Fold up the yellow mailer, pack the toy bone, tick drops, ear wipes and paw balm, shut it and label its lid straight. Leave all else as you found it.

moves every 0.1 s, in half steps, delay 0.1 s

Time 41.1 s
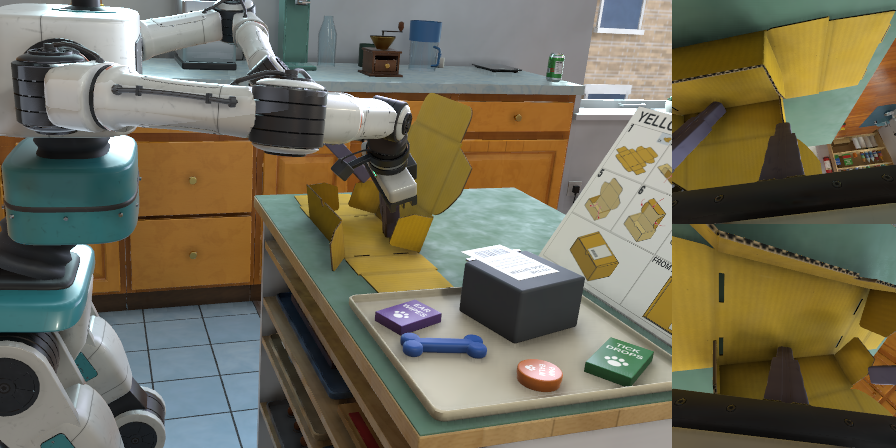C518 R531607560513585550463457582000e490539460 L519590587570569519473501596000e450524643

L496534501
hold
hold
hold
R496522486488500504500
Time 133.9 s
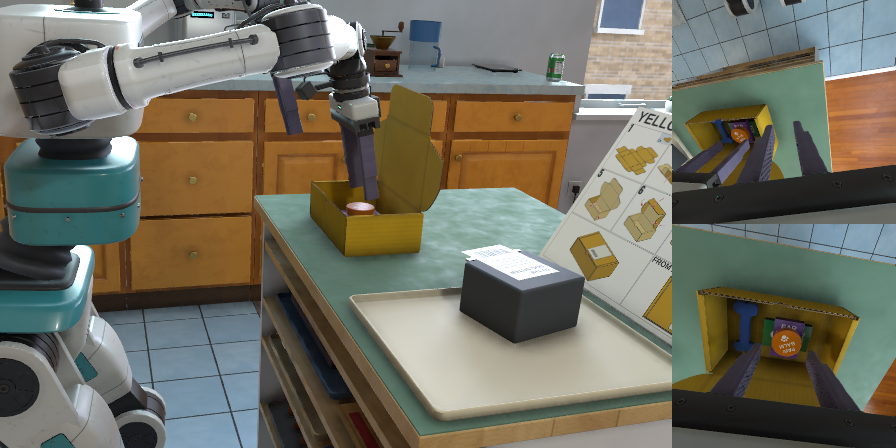C518 R518589566519598506468500595070e490520489 L485573601529594483479523595030e413513667

R532452431494484511500 L559498488512518516500
R540460413492480515515 L572494484515522518536
R542462409492476515500 L576494481517524520500e596476422
R540464413494476513514 L576494483517524518520e592482412
R541464417494478513500 L577492487514522516500
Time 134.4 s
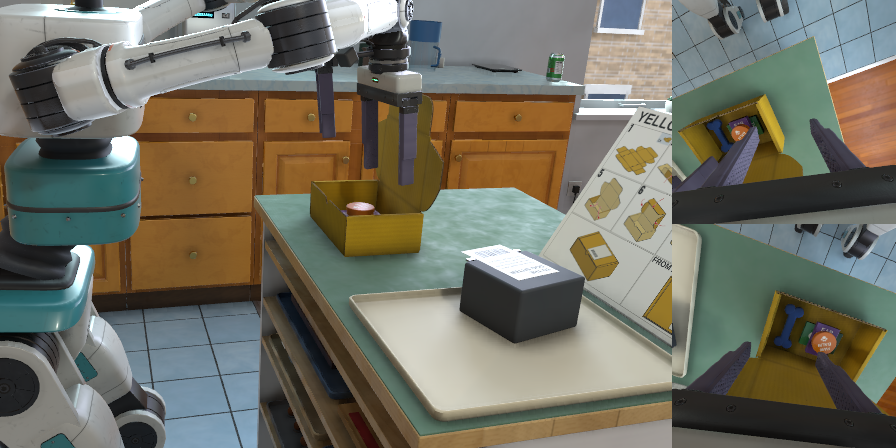C518 R528576546507600503451501587111e489517478 L502572597510599492495509599090e434508652

R546472437494484511504 L572496492512518514506
R548482467495490507500 L568498498509512509500
R552492495496494503500 L566498507505506503500
R556498512 L563498515
R543500518 L546500514
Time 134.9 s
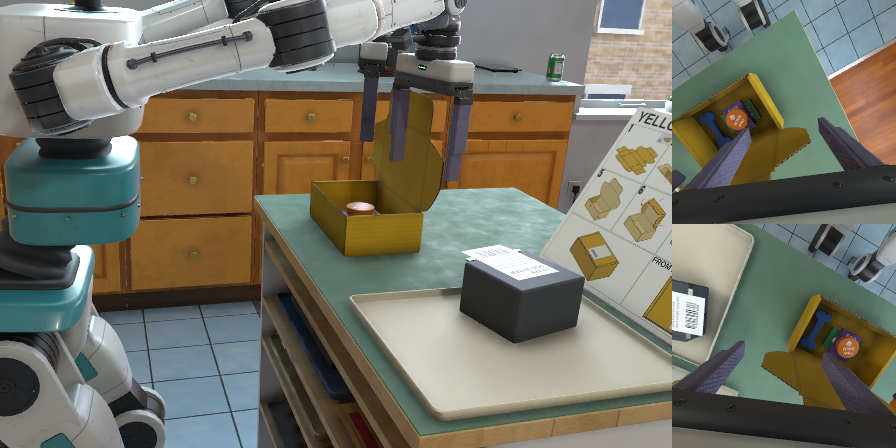C518 R541571535499600500442499581120e489517480 L521570596499600499507501600105e453510630

R520502511498500498500 L523500507
hold
hold
hold
hold
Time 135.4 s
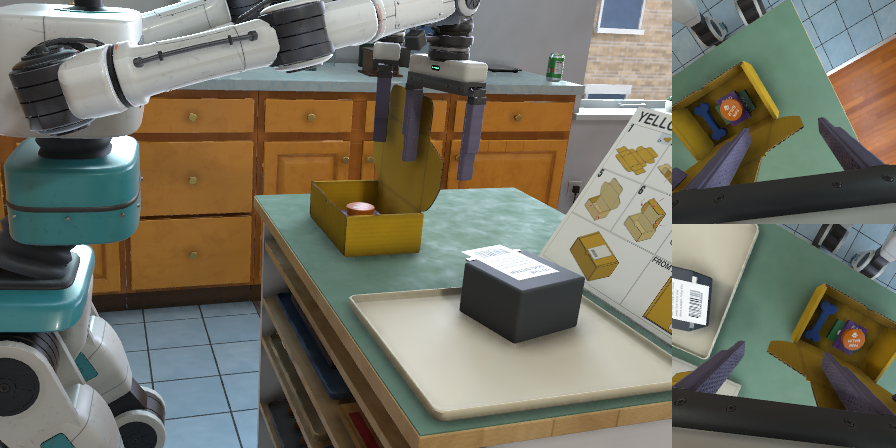C518 R545571537499600499442500581120e489518490 L525570597500600499507501600105e456512624

R494500517 L506500487
R488498532 L510500470
R487500538 L511500462502502498500
R489500534502500498500 L511500466
R491500522 L507500479
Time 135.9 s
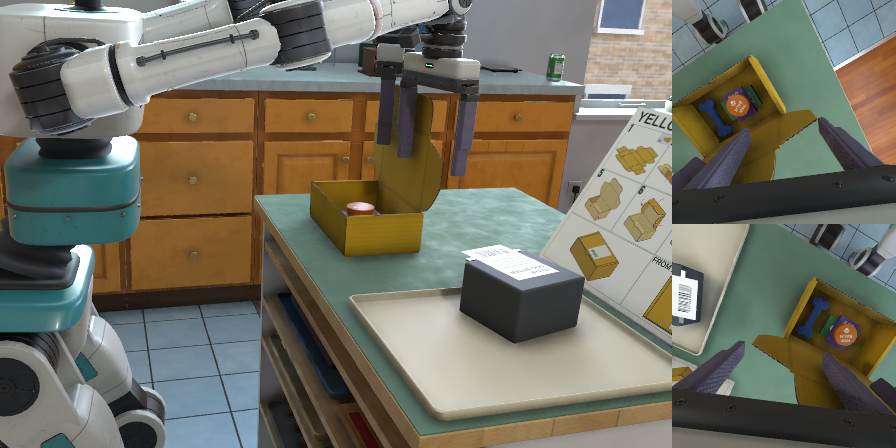C518 R543571543499600499442500581120e488518494 L527571591500600500507500600105e458512620

R497500508
hold
R500500500500500500476 L500500500500500500483
hold
hold
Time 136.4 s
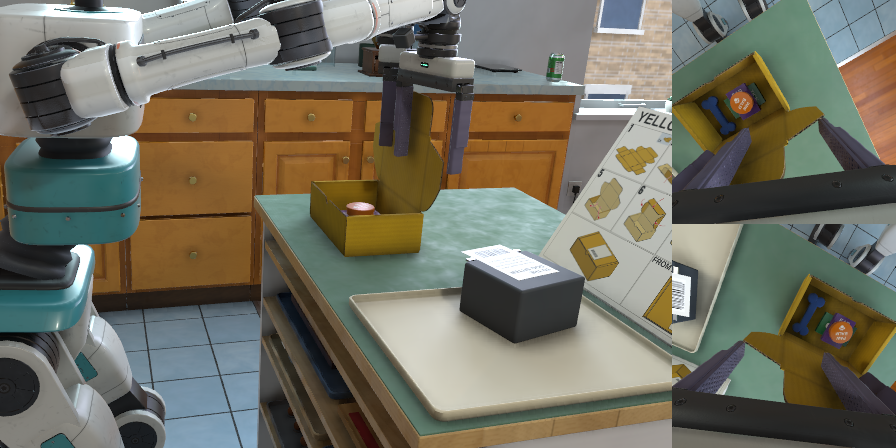C518 R542571545500600500442500581120e488517494 L528571590501600500507500600105e459512618

hold
hold
hold
R500500500500500500476 L500500502500500500484
hold
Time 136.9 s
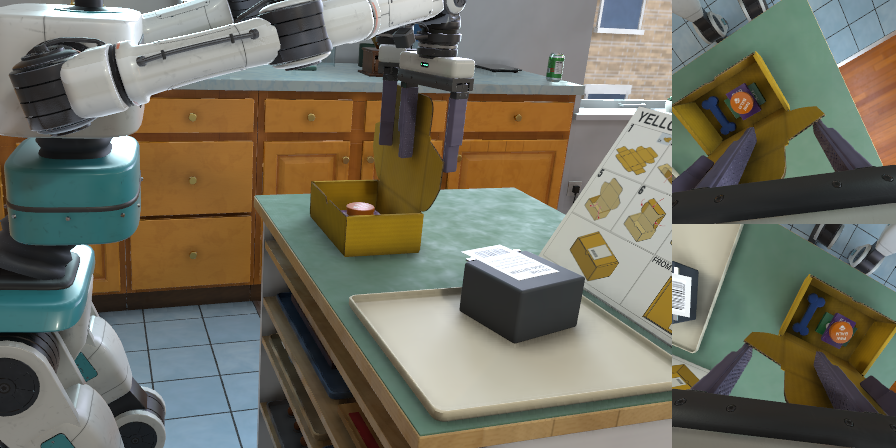C518 R542571545500600500442500581086e488517494 L528571590501600500507500600078e459512618

L500500500
hold
hold
hold
R494502499500514500492 L493500497500484500492
R487502496500528500485 L487500496500468500485
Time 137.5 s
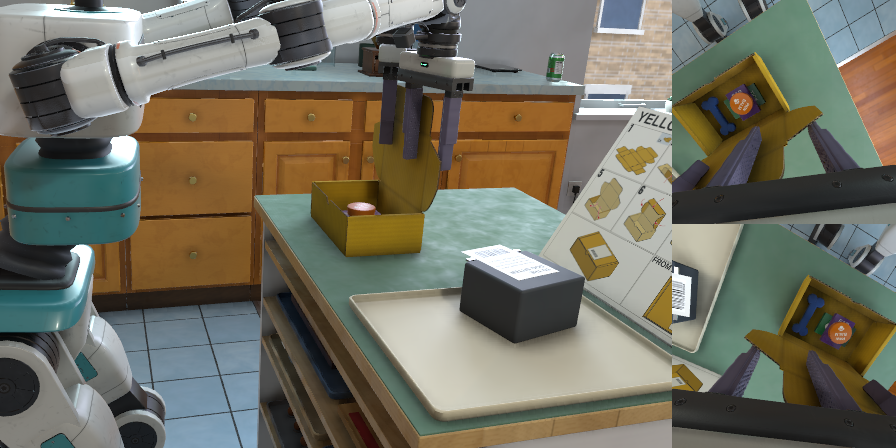C518 R542571545500600500442500582072e488517494 L528571590501600500506500600073e459512618

R485502496500534500500 L483500496498464500500
R487500494500534500477 L485500496498464500478
R485500496500532500500 L485500496500464500500e491486509
R486500498500528500478 L487500494500468500485e491484505
R488500498500520502500 L489500495500478500500
